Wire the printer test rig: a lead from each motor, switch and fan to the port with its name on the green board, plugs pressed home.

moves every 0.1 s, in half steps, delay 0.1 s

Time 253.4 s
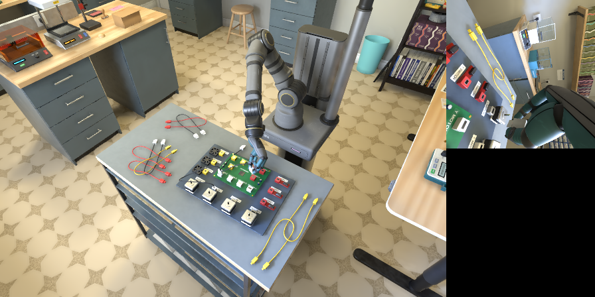C547 R517693400460584464549486414006t513526604i513553605m506537554e533631511

R505482503495544484500
R504482505493542482500
R504484505494540479500
R501484504492540478500
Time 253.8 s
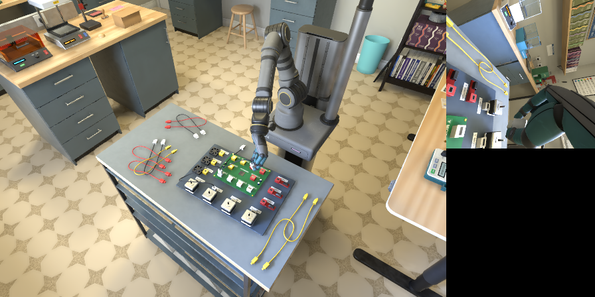C547 R519690401461588472519479404006t512526604i513553605m506537554e551622507

R501484504492540478500
R501484504490538478500
R502484506488536476500
R502484506487536474500
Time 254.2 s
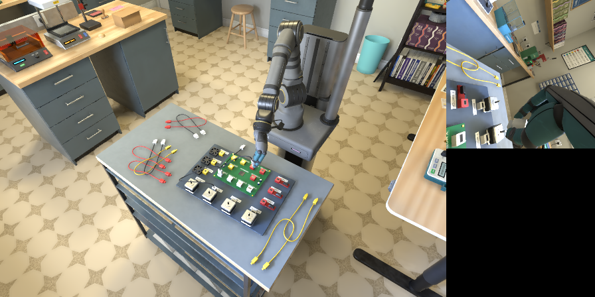C547 R519687402466591476496473404006t512526604i513553605m506537554e560620505

R502482506485536476500
R502484506483534475500
R502484506481532477500
R499486506485526481500
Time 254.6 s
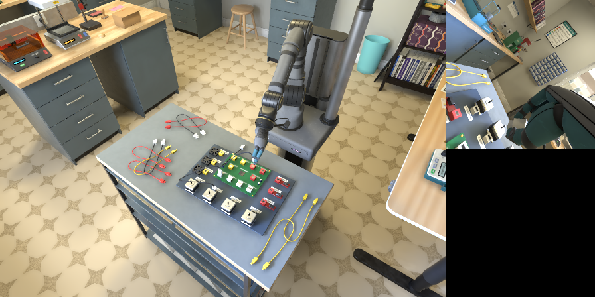C547 R520685403475593473471467410006t512526604i513553605m506537554e568619504

R498490504489518486500
R500496503494510492500t501506498
R498498501
hold
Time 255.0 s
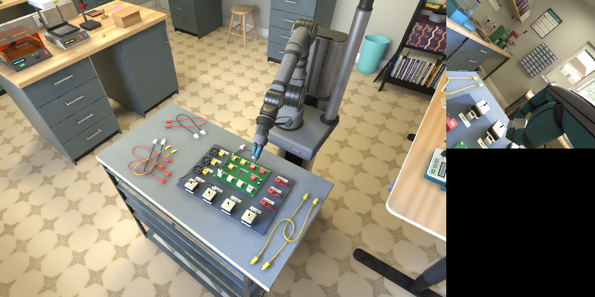C547 R521683404480593470458464417006t512526604i513553605m506537554e573619505

hold
hold
hold
hold
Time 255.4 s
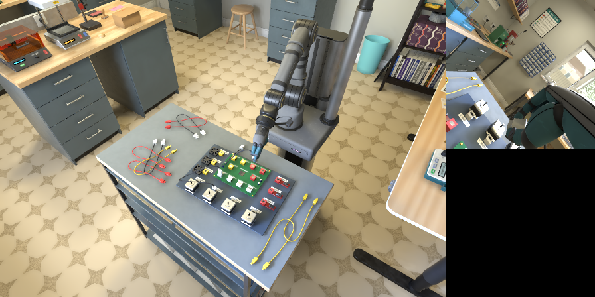C547 R521683404480593470458464417006t513526604i513553605m506537554e573619505

hold
hold
hold
hold
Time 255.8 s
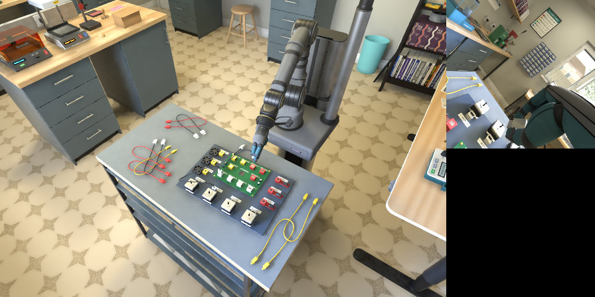C547 R521683404480593470458464417006t513526604i513553605m506537554e573619505

R500500500
R506504498506496498500
R517508496511490494500
R531514493520484489500
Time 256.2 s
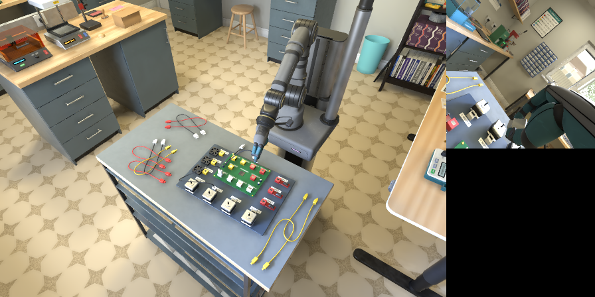C547 R521683404481594471459465416006t513526604i513553605m506537554e573619505

R541520490526478487500
R547522488529474484500
R550524488530470483500
R548522489529468482500t502507499
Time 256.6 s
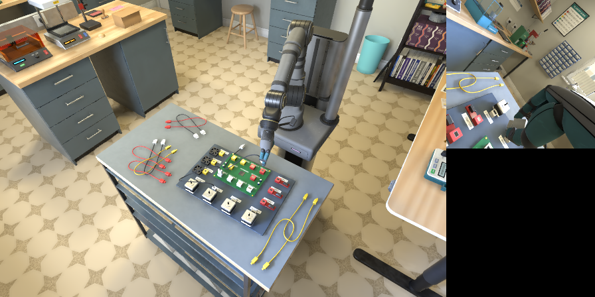C547 R529687402491598484469482407006t513526604i513553605m506537554e568619503

R545522492529468482500t502509498i501492498
R542520492528468480500t501506499i500494499
R541520490528468480500
R540520488526468479500i501493498
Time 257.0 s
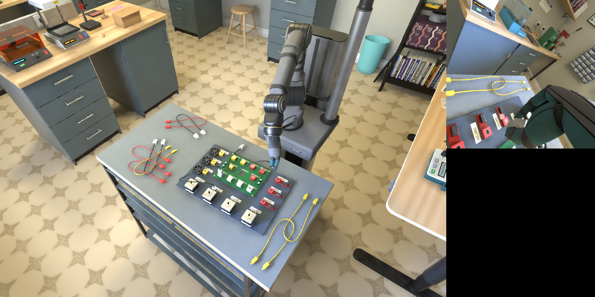C547 R538691401504600501487501401006t514526604i513553605m506537554e565618496

R538520490525468480500
R536520491524468478500
R535518492524468478500
R534518491522468477500
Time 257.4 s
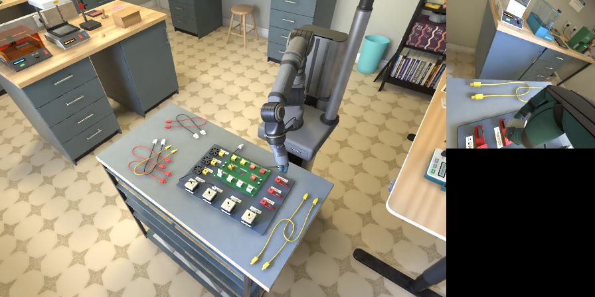C547 R545695400514597518508517402006t514526605i513552605m506537554e565619486

R534518491522470477500
R532518492521470475500
R532518492521468475500
R532518492520468474500
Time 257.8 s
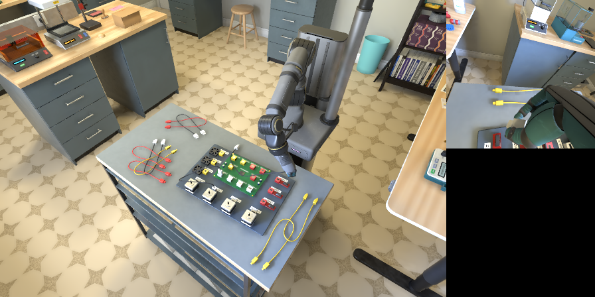C547 R553698399523590537533529410006t514526605i513552605m506537554e564624471

R531518493518468475500
R533518494519470472500
R531518493519468472500
R532518492517468471500
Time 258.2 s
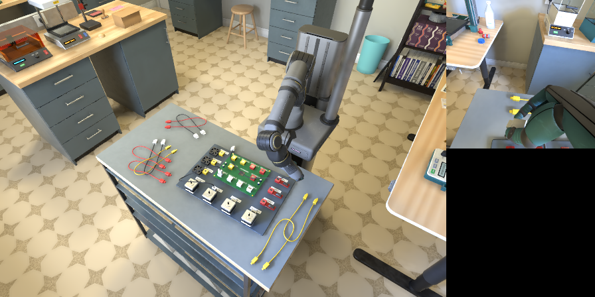C547 R558701398528582550552531420006t514526605i513552605m506537554e562629462

R531518493516470472500t499507498
R532516495514470470500
R532518495513470469500
R532520495513470469500
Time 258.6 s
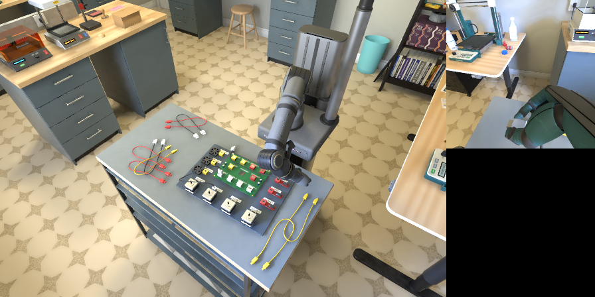C547 R565704397530569565573527437006t513526604i513552605m506537554e558640450

R532524495510470468500
R532534495509472470500
R533544494508472468500
R533554496506472467500
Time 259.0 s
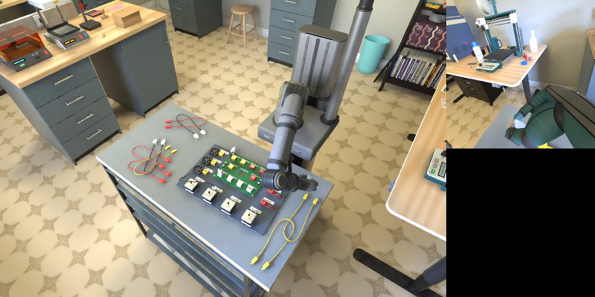C547 R570708397530560574586516451006t513526604i513552605m506537554e556648443

R532556498506472469500
R527552504505478475500
R522546511505486483500
R514540517502494490500
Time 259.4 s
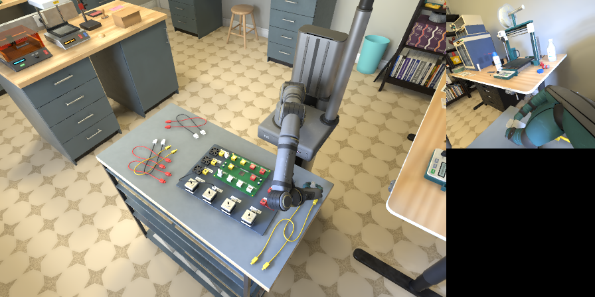C547 R576718397528552581594501467006t513526604i513552605m506537554e555665436

R509536521e510504497
R505528519
R503518516
R500508510
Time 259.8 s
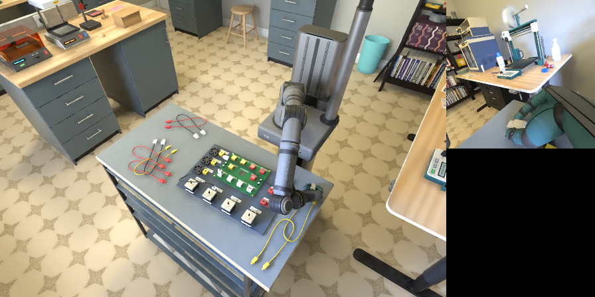C547 R577724400528551581595500468006t513526604i513552605m506537554e556665435

hold
hold
hold
hold
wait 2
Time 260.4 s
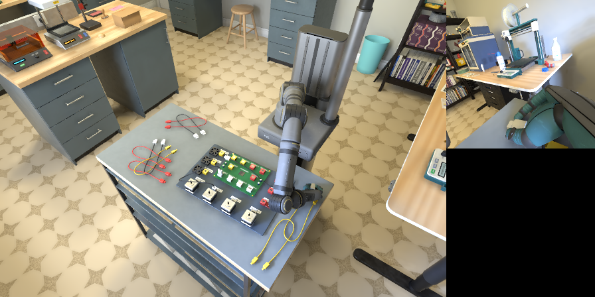C547 R577724401528551581595500468006t512526604i513552605m506537554e556665435

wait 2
Rt500503499i500497499
Rt501500500i500499500
Rt500499500i500501500
Rt500498500i500502500
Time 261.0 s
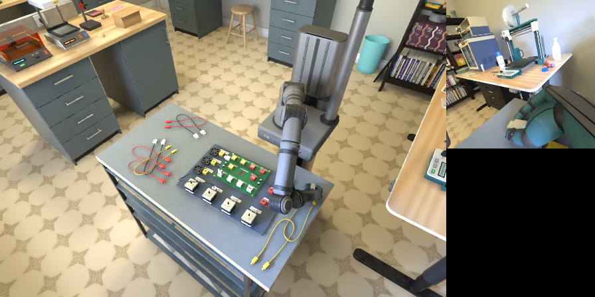C547 R577724401528551581595500468008t513525604i513553605m506537554e556665435

Rt499498500i500502500
Rt500497500i500503500
Rt500493500i500507500m500499502
Rm500499504
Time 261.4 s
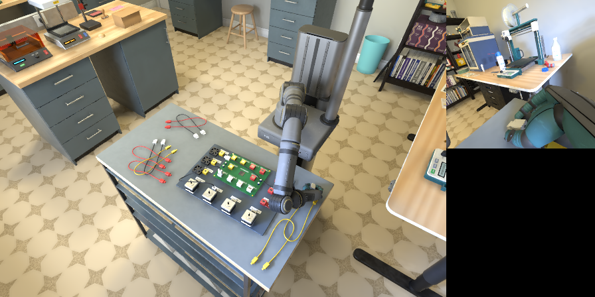C547 R577724401528551581595500468011t512522605i513556605m506537555e556665435

Rm500499506
Rm500500505
Rm500500504
hold
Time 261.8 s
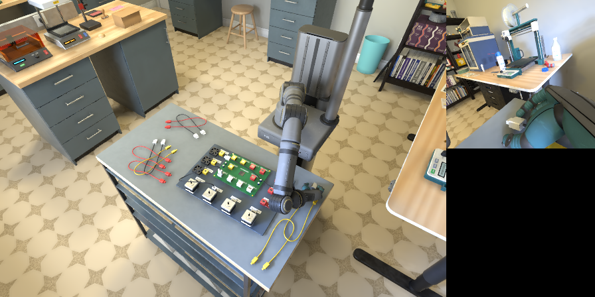C547 R577724401528551581595500468019t512517605i513561605m506536560e556665435

R498496501
R497494500
R495488491
R490480478
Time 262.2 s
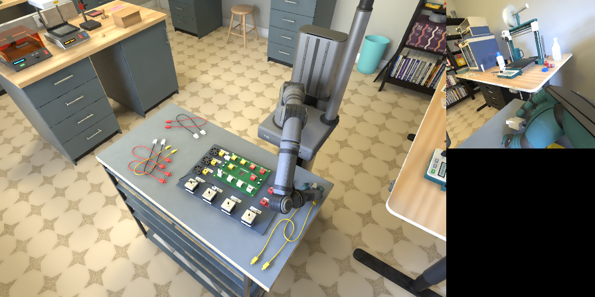C547 R577724400528551581595500468019t512517605i513561605m506536562e556665435

R489476470
R489476470
R490480475
R490482478
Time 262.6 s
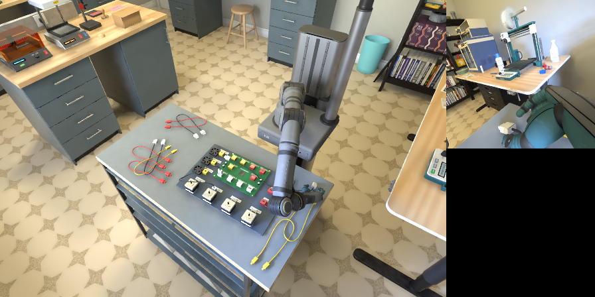C547 R576720395528551581595500468019t512517605i513561605m506536562e555669435

R494484479500498500500e487536497
R502486483502494499500e477550498
R495484481500498500500e466556502
R483478473493506503500e471548503
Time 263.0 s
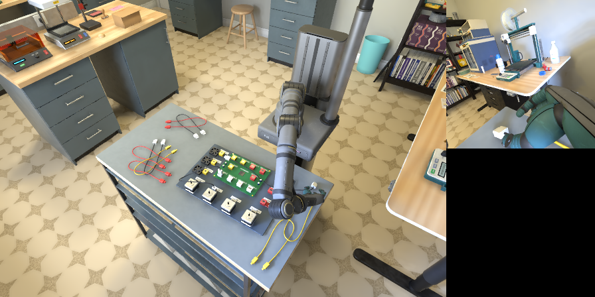C547 R575718392526550582595500470019t512517605i513561605m506536562e553675434

R475472466484512508500
R483474470474512513500
R492482481471510518500
R494488492466510522500
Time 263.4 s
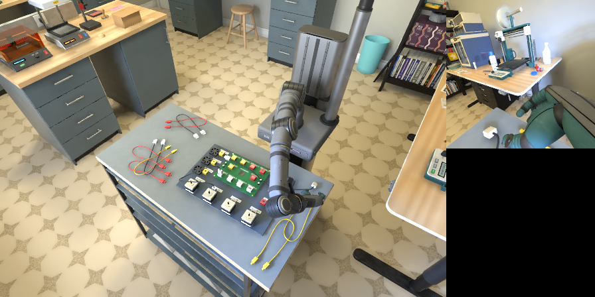C547 R572714386528560575593502464019t512517605i513561605m506536562e549680434

R493492498465512526500
R493492498463514527500e476390550
R495494497464514529500
R495494494468516531500
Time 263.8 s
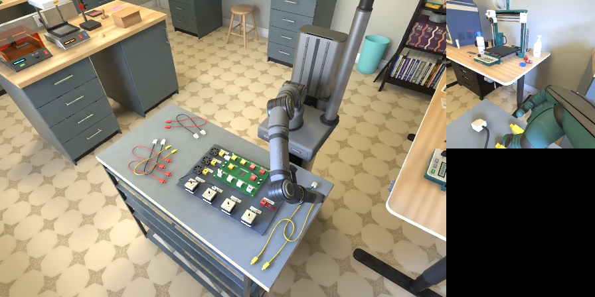C547 R571713384521580556589509455019t512517605i513561605m506536562e544656443

R495494491472518533500
R493492488482524532500
R490492485493528529500
R490494485502530522500
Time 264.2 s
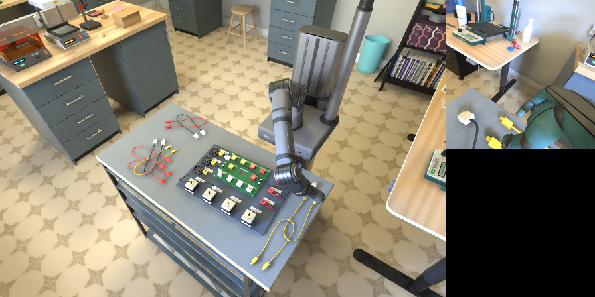C547 R570713382510589544579519442019t512517605i513561605m506536562e546645449

R491496486506526513500
R492498491508518507500
R496498495
hold
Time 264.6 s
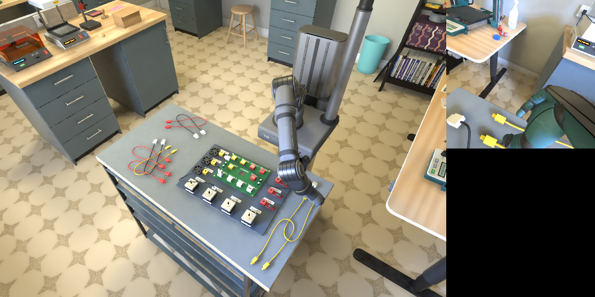C547 R569712380510588546570526434019t512517605i513561605m506536562e548644449

hold
hold
R500492513498498494500
R504484527496498485500
R506472549491496474500
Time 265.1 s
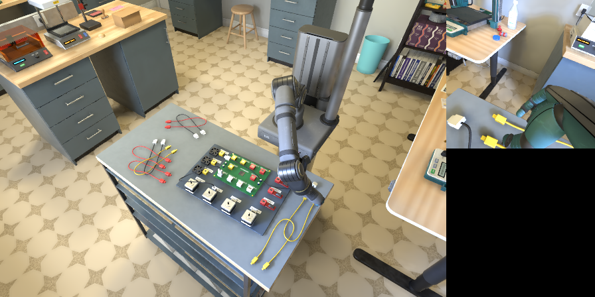C547 R569711381513588545571524434019t512517605i513561605m506536562e547643451

R510466564489494465500
R511474568491492464500
R514488561494492467500
R513508544497494477500
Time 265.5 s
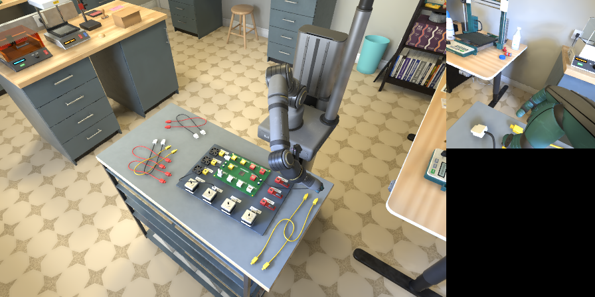C547 R572707392529586541577505436019t512517605i513561605m506536562e543637460

R509522526
R504520512501500494500
R501510504500500497500
hold
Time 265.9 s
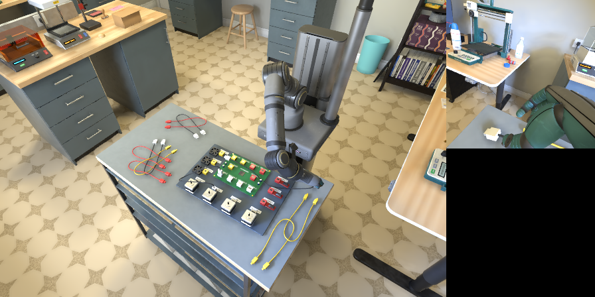C547 R573710396533585541578500437019t512517605i513561605m506536562e541637461

hold
R502506506
R508516509502500499500
R514530517503498497500
R518538522505498496500
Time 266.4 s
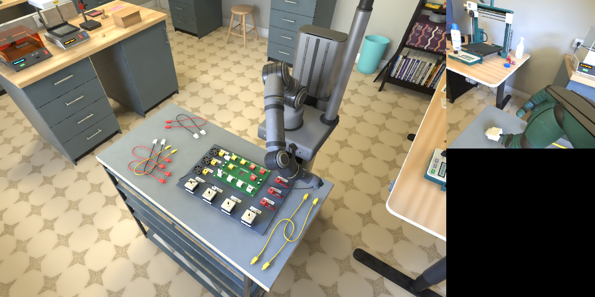C547 R574711396534585541578500437019t512517605i513561605m506536562e541637461

R519544523505498496500
R516542520505498496500
R511536514
R505530509
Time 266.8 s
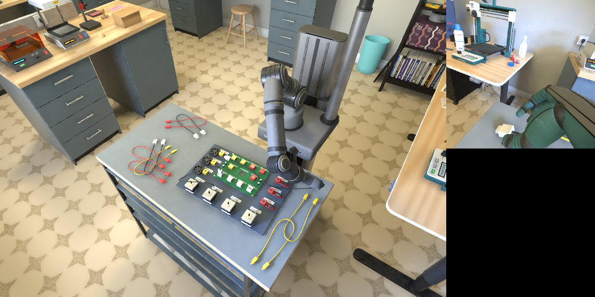C547 R577718400535583544578500438019t512517605i513561605m506536562e539639459

R501520504
R498514501
hold
hold
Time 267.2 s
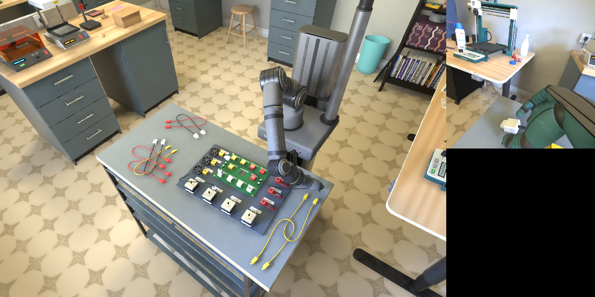C547 R578723401535582545579500438019t512517605i513561605m506536562e539641458

R498500501
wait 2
Rt500506500i500495500
hold
Ri500495500
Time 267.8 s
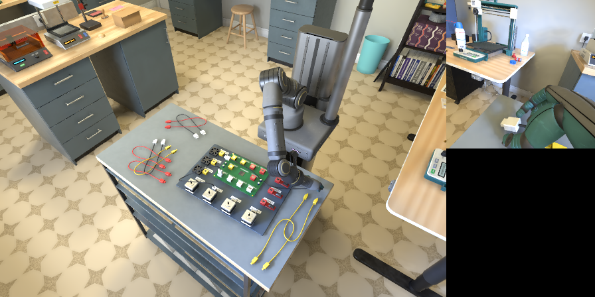C547 R578723401535582545579500438016t513519605i513560605m506536562e538641458

Rt500505500i500495500
Rt500504500i500495500
Rt500504500i500495500
Rt500504500i500495500
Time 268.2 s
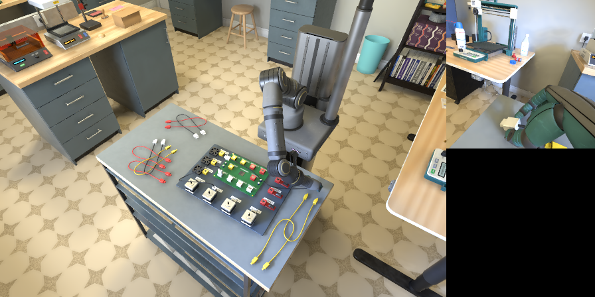C547 R578723401535582545579500438008t513525605i513554606m506536562e538641458

Rt500502499i500497499
Rt501507498i501493498m500500499
Rt501512496i502488496m500500497
R500494500t501514496i502487496
